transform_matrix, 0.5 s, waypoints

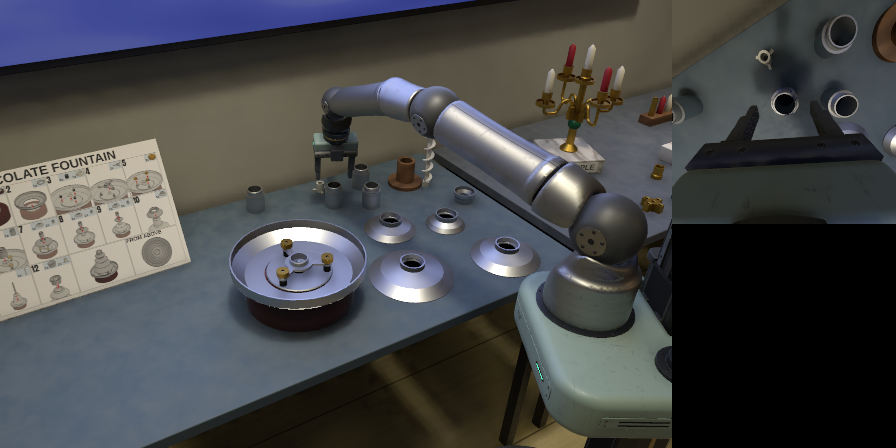R 487 -616 100, 3 -21 -98, -99 -13 0, 74. Base. Camera 476 828 874, 0 -84 -54, -100 -1 1
matrix: 0.123 -0.992 0.030 0.487 -0.970 -0.126 -0.210 -0.616 0.212 -0.003 -0.977 0.100; gripper: 0.074
base: 0.000 0.000 0.000

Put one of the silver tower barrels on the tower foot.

matrix: 0.139 -0.990 0.033 0.487 -0.969 -0.143 -0.203 -0.618 0.206 -0.004 -0.979 0.045
